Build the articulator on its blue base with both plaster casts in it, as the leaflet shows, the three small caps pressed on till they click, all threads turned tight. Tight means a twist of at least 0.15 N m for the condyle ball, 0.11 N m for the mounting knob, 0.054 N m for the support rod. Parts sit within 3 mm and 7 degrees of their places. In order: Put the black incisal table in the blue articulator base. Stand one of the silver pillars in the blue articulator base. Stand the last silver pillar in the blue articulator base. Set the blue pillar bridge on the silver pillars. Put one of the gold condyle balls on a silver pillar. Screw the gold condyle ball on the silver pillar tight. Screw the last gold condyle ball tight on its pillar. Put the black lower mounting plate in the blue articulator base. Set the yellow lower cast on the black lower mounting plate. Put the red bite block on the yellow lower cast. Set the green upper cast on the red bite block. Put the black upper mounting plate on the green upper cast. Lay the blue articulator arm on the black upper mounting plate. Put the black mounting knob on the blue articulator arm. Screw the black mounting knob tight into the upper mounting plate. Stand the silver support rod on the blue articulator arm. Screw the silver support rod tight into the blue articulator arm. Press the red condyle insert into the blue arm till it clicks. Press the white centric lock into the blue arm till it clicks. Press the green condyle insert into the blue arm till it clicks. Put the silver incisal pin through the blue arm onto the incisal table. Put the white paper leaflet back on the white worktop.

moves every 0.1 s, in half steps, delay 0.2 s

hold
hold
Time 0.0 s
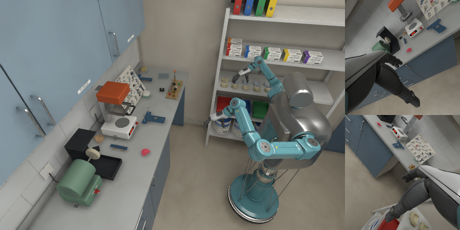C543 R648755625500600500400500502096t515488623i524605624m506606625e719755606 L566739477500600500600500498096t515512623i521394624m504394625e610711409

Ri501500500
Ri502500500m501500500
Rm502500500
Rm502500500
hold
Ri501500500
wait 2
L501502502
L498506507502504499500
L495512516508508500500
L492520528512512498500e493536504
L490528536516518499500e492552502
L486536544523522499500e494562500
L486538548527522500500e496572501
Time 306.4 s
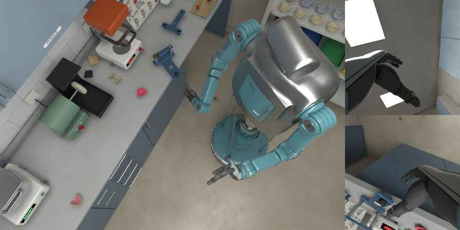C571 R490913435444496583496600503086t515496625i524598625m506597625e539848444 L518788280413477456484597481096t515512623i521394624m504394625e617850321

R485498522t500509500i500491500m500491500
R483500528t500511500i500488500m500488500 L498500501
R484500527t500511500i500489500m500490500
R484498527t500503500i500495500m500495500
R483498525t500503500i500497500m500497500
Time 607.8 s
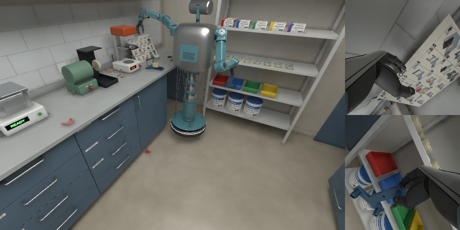C536 R673680709528596510512487598024t515526624i524565625m506565625e611632628 L402592808516594469582470450053t515489624i524421625m506421625e478558795

L475502513
L485502507
L493500504
hold
hold
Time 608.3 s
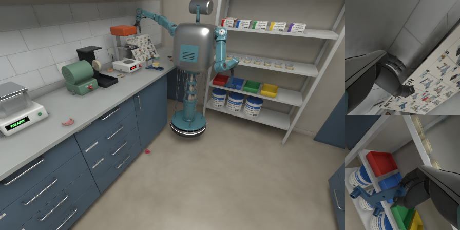C536 R673680709528596510512487598024t515526624i524565625m506565625e611632628 L395592812516594470582471450053t515487624i524420626m506420625e470558791

hold
L500516500
L500530500
L500536500
Rt501528490 L500536500
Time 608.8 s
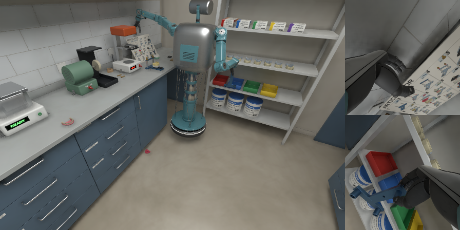C536 R673680709528596510512487598024t515526624i524565625m506565625e610632628 L394595812515594470582471450053t515487624i524420626m506420625e471560792

L500538500e509514506
L500536500e510514505
L500534500e508514505
L500528500
L500516500
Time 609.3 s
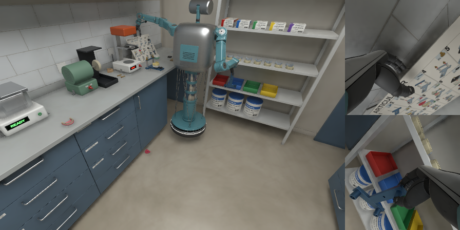C536 R673680709528596510512487598024t515526624i523565625m506566625e610632628 L394605812515594470582471450053t515487624i524420626m506420625e473564794

hold
hold
hold
Lt500495500i500505500m500505500
hold
Lt500495500i500505500m500505500
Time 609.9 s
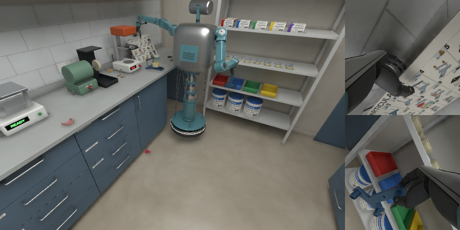C536 R673680709528596510512487598024t515526624i523565625m506566625e611632628 L394607812515594470582471450051t516486625i524421626m506421625e473565794

Lt500496500i500506500m500505500
Lt499496500i500506500m500505500
Lt499496500i500506500m500505500
Lt500496500i500506500m500505500
Lt500495500i500506500m500505500
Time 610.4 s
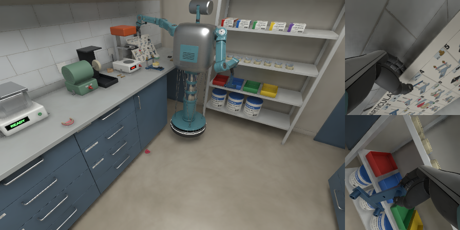C536 R673680709528596510512487598024t515526624i523565625m506566625e611632628 L394607812515594470582471450035t515479625i524430626m506429625e473565794

Lt500495500i500506500m500505500
Lt500495500i500506500m500505500
Lt500495500i500506500m500505500
Lt500495500i500506500m500505500
Lt500495500i500507500m500505500
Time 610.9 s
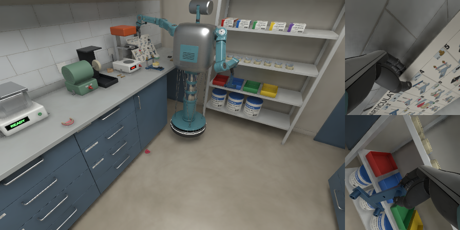C536 R673680709528596510512487598024t515526624i523565625m506566625e611632628 L394607812515594470582471450019t515472625i524440626m506437625e473565794

Lt500494500i500507500m500505500
Lt500494500i500506499m500505500
Lt500494500m500505500
Lt500500499m500505500
Lt500495498i499501499m500501499
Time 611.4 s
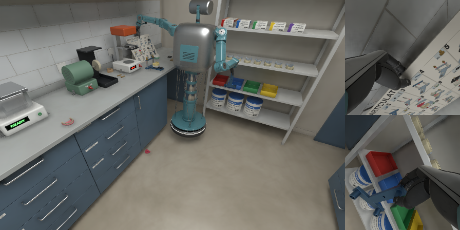C536 R673680709528596510512487598024t515526624i523565625m506566625e611632628 L395607812515594470582471450004t515466625i524449625m506445626e473565794

Lt501484495i498506498m500505497
Lt503473489i497511495m499509494
Lt504470486i496515493m499511493
hold
Lt504472487i496516492
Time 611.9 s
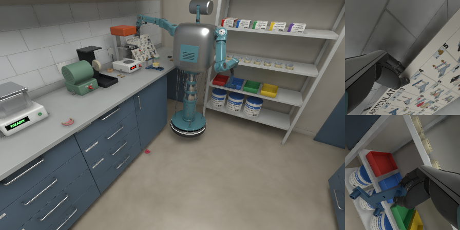C536 R673680709528596510512487598024t515526624i523565625m506566625e611632628 L395607812515594470582471450000t515461624i523450625m506448624e473565794

L499500498i498517492m499511493
Rt503528490 L502498496t504473488
L506494494501500502500
L512490493
L518488491
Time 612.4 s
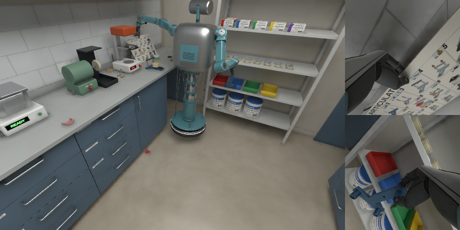C536 R672680709528596510512487598024t515526624i523565625m506566625e611632628 L395607811515594470582471450000t514461624i522450625m502449623e474565795

L523488488501500502500
L525486484
L527484483501500502500
L529486482501500502500
L529486482499500503500
